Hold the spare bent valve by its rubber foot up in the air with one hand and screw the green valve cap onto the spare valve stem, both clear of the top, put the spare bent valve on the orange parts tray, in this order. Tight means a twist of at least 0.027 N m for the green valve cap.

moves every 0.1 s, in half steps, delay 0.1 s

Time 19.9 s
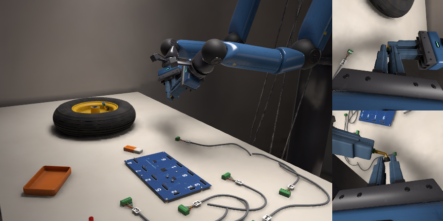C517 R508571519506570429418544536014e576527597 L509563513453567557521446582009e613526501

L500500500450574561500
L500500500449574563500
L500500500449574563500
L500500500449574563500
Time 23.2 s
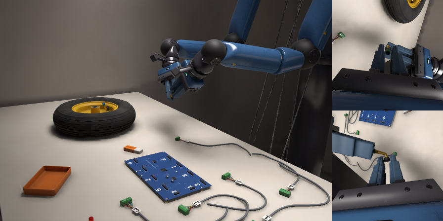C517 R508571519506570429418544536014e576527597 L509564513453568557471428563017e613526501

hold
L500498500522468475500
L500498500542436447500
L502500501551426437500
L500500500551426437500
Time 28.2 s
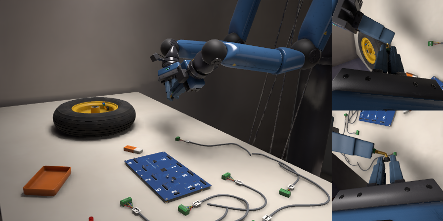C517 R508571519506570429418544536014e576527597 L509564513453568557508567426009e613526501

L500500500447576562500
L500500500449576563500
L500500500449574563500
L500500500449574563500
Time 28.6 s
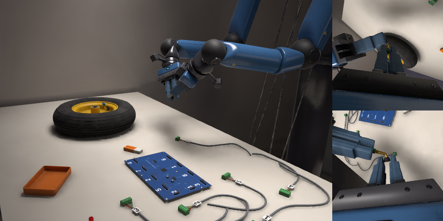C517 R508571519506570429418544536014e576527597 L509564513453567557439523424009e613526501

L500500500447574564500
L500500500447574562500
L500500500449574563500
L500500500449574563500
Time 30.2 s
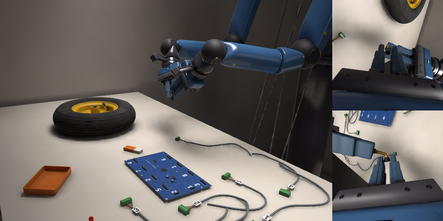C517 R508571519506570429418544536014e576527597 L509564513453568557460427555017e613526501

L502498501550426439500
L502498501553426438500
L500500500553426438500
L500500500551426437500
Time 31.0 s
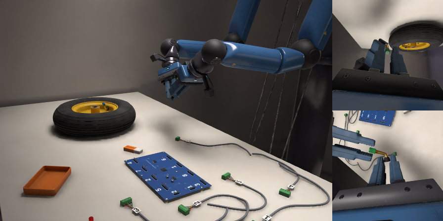C517 R508571519506570429418544536014e576527597 L509564513453568557425504434017e613526501

L502500501553426438500
L500500500553426438500
L500498500551424437500
L500498500551426437500
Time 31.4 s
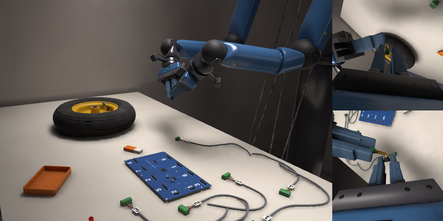C517 R508571519506570429418544536014e576527597 L509564513453568557494562421017e613526501

L502500501551426437500
L500500500551426437500
L500500500553426438500
L500498500553424438500
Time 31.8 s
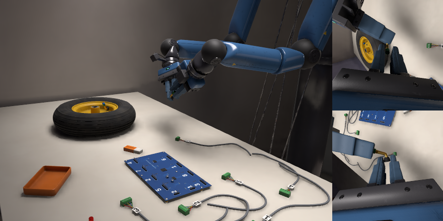C517 R508571519506570429418544536014e576527597 L509564513453568557554573458017e613526501

L500498500551424437500
L500500500551426437500
L500500500553426438500
L502498501553426438500
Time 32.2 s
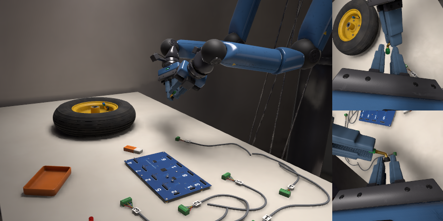C517 R508571519506570429418544536014e576527597 L509564513453568557588540525017e613526501

L502498501551426437500
L500500500551426437500
L500500500551426437500
L500498500551426437496
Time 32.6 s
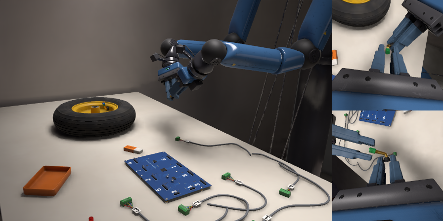C517 R508571519506570429418544536014e576527597 L509564513453568557564481575017e613526501

L500498500551426437500
L500500500547430443500
L500500500529456464500
L502500501510484486497
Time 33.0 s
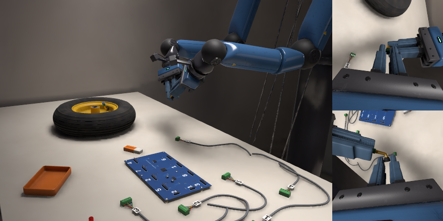C517 R508571519506570429418544536014e576527597 L509564513453568557510440580013e613526501

hold
L500500500500500500497
hold
hold
L500498500478532527500
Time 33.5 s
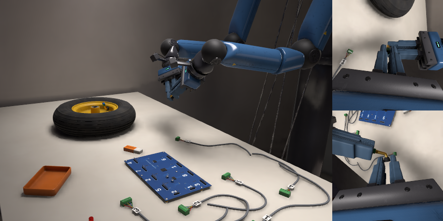C517 R508571519506570429418544536014e576527597 L509564513453568557508439579009e613526501

L500498500456564554500
L500500500449574563500
L499500502449574563500
L502500501449576563500
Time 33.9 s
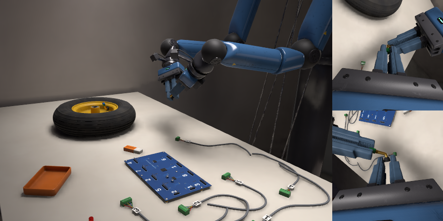C517 R508571519506570429418544536014e576527597 L509564513453568557560478576009e613526501

L502500501449576563500
L500500500449574563500
L500500500449574563500
L500500500449574563500
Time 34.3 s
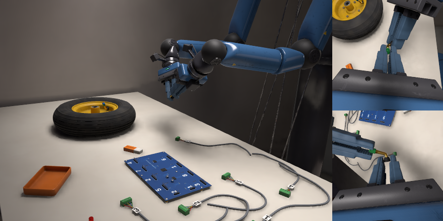C517 R508571519506570429418544536014e576527597 L509564513453567557588537529009e613526501

L500500500449576563500
L500500500447576562500
L500500500449574563500
L500500500449574563500
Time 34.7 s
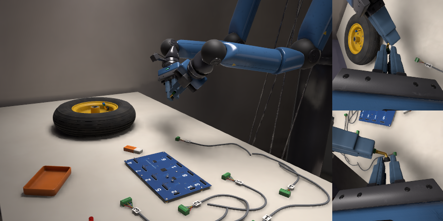C517 R508571519506570429418544536014e576527597 L509564513453567557550573454009e613526501

L502500501449574563500
L502500501447574564500
L500500500447574562500
L500500500447574562500
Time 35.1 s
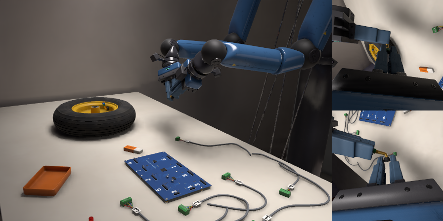C517 R508571519506570429418544536014e576527597 L509564513453567557489559420009e613526501

L500500500449574563500
L500500500449574563500
L500500500447574562500
L500500500447574562500
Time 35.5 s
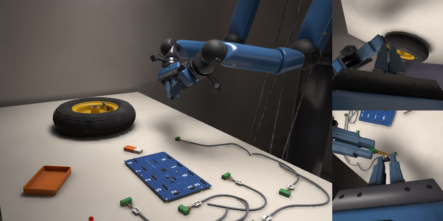C517 R508571519506570429418544536014e576527597 L509564513453567557428508432009e613526501

L500500500449574563500
L500500500449574563500
L500500500449574565500
L500500500447574564500
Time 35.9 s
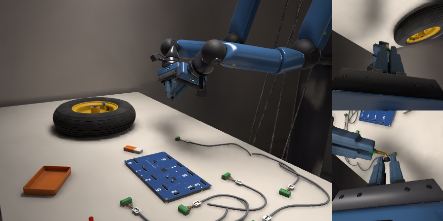C517 R508571519506570429418544536014e576527597 L509564513453567557417445496009e613526501

L500500500447574562500
L499500502449574563500
L499500502452570559508
L500500500469544537500
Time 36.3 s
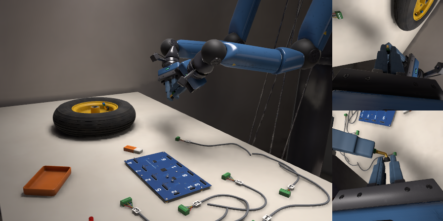C517 R508571519506570429418544536014e576527597 L509564513453567557457426552009e613526501

hold
hold
hold
hold
L500498500522468473500
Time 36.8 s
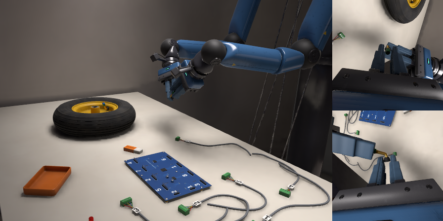C517 R508571519506570429418544536014e576527597 L509564513453568557472428563017e613526501

L502498501544436448500
L502500501550426439500
L500500500551426437500
L500498500551426437500
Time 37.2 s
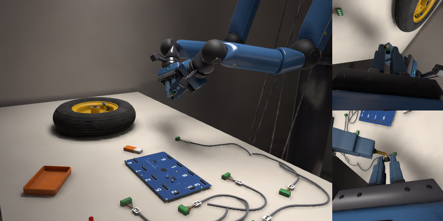C517 R508571519506570429418544536014e576527597 L509564513453568557427434517017e613526501

L500500500551426437500
L500500500553426438500
L500498500553426438500
L502500501551426437500
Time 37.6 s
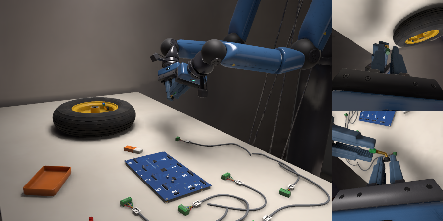C517 R508571519506570429418544536014e576527597 L509564513453567557417488445017e613526501

L500500500551426435500
L500500500551426435500
L500498500551426437500
L502498501551426437500
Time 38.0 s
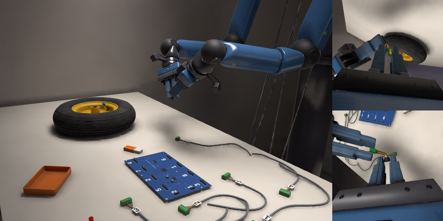C517 R508571519506570429418544536014e576527597 L509564513454568557459540418017e613526501

L502500501551424437500
L500500500551424437500
L499500502551426437500
L500498500551426437500
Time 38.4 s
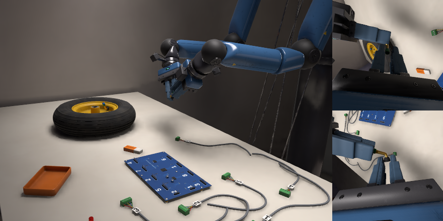C517 R508571519506570429418544536014e576527597 L509564513453568557531573439017e613526501

L500500500551426437500
L500500500552426440500
L500498500553424438500
L502498501551426437500
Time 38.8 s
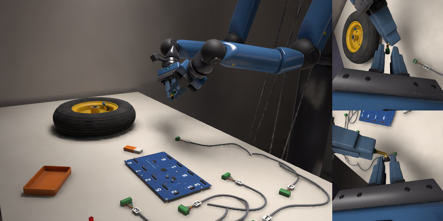C517 R508571519506570429418544536014e576527597 L509564513453567557585552508017e613526501

L500498500551426437500
L500500500551426437500
L500500500551426437500
L500500500551426437500
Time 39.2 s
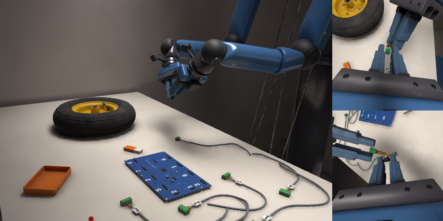C517 R508571519506570429418544536014e576527597 L509564513453568557580504560017e613526501

L500500500551426437496
L502498501551424437500
L502498501547430443500
L500500500529456464497
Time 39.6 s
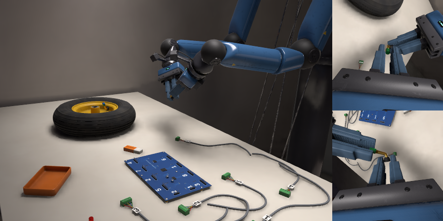C517 R508571519506570429418544536014e576527597 L509564513453568557525448582013e613526501

L500500500510484486500
L500500500502498499497
hold
hold
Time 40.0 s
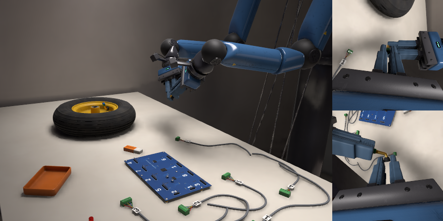C517 R508571519506570429418544536014e576527597 L509564513453567557509439579009e613526501

hold
L500500500478532527500
L500500500456562552500
L500500500450572561500
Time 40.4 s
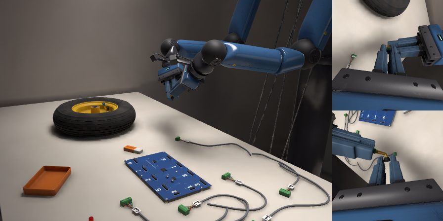C517 R508571519506570429418544536014e576527597 L509564513453567557538457582009e613526501

L500500500449574563500
L500500500447576562500
L500500500447574562500
L499500502449574563500
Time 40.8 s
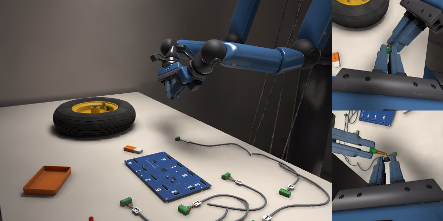C517 R508571519506570429418544536014e576527597 L509564513453568557585515551009e613526501

L501500502449576563500
L502500501449576565500
L500500500449574563500
L500500500449574563500
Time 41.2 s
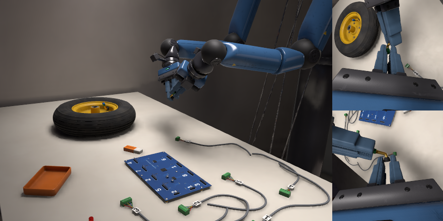C517 R508571519506570429418544536014e576527597 L509564513453568557571567478009e613526501

L500500500447576562500
L500500500447574562500
L500500500449574563500
L500500500449574563500
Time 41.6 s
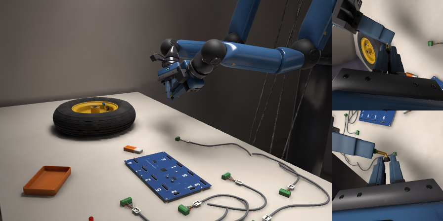C517 R508571519506570429418544536014e576527597 L509564513453567557507567426009e613526501

L500500500449574563500
L500500500447574562500
L500500500447574562500
L500500500447576562500
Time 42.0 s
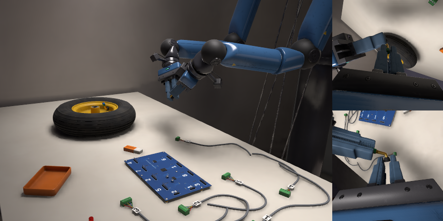C517 R508571519506570429418544536014e576527597 L509564513453568557440523423009e613526501

L499500502449576563500
L500500500449574563500
L500500500449574565500
L500500500449574565500
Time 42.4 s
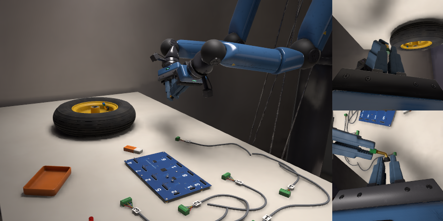C517 R508571519506570429418544536014e576527597 L509564513453567557412463472009e613526501

L500500500449574563500
L500500500449574563500
L500500500449574563500
L499500502449574565500
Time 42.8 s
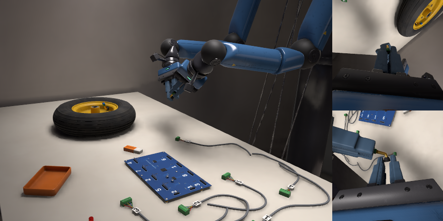C517 R508571519506570429418544536014e576527597 L509564513454567557442428538009e613526501

L499500502452568559508
L500500500469542537500
hold
hold
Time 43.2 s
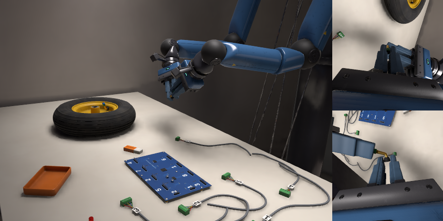C517 R508571519506570429418544536014e576527597 L509564513453568557472427563010e613526501

hold
hold
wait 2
L502498501522470473500
L502498501544438448500
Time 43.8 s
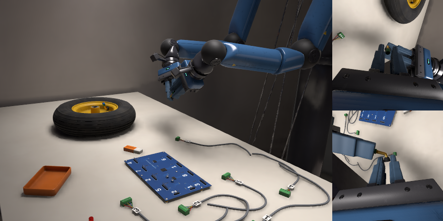C517 R508571519506570429418544536014e576527597 L509564513453568557468427560017e613526501

L500500500550426439500
L500500500551426437500
L500500500551426435500
L500498500551426437500
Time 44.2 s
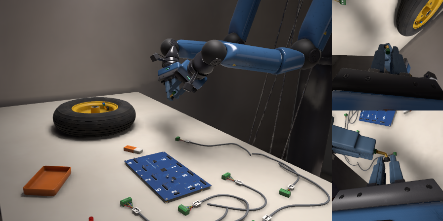C517 R508571519506570429418544536014e576527597 L509564513453568557415448492017e613526501

L499498502551426437500
L501500502553426438500
L502500501553424438500
L501500498551426437500
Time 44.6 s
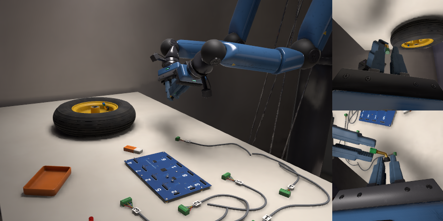C517 R508571519506570429418544536014e576527597 L509564513453567557426504433017e614526501

L500498500551426437500
L500498500551426437500
L500500500551426437500
L500500500553426438500
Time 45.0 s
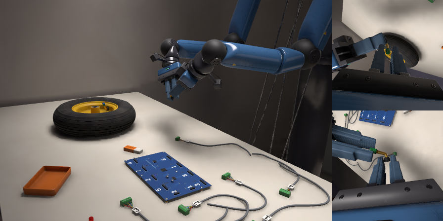C517 R508571519506570429418544536014e576527597 L509564513453568557476552418017e613526501

L500500500553426438500
L502500501551426437500
L500498500551426435500
L500500500553426438500
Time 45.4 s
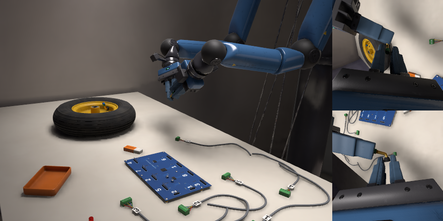C517 R508571519506570429418544536014e576527597 L509564513453568557547573451017e613526501

L500500500551426437500
L502500501551426437500
L500498500551424437500
L502498501551426437500
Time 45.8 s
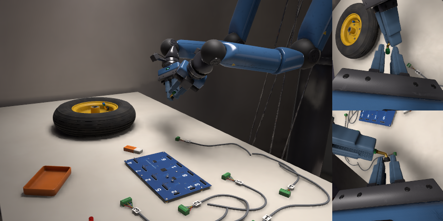C517 R508571519506570429418544536014e576527597 L509564513453568557588540525017e613526501

L502498501553426438500
L500500500553424438500
L500500500551424437500
L500500500551426437496
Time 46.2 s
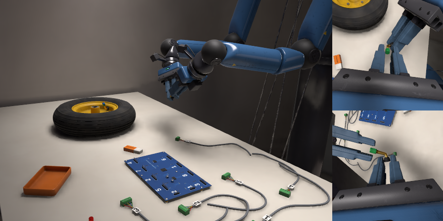C517 R508571519506570429418544536014e576527597 L509564513453567557569488571017e613526501

L500500500551426437500
L500498500548432441500
L499498502531458465500
L500500500510484488500
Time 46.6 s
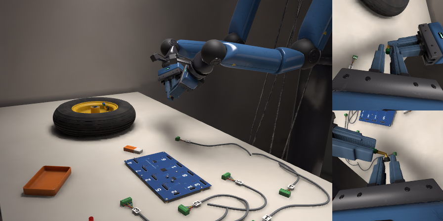C517 R508571519506570429418544536014e576527597 L508564513453567557511440579017e613526501

L502500501
L502498501500500500500
L500500500500500500497
L500500500
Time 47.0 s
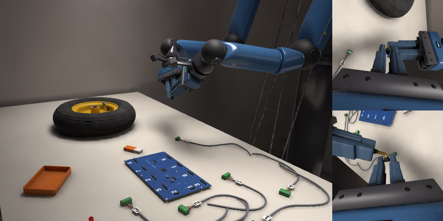C517 R508571519506570429418544536014e576527597 L509564513453568557509439579010e613526501

L500500500500500500497
hold
hold
L500498500478532527500
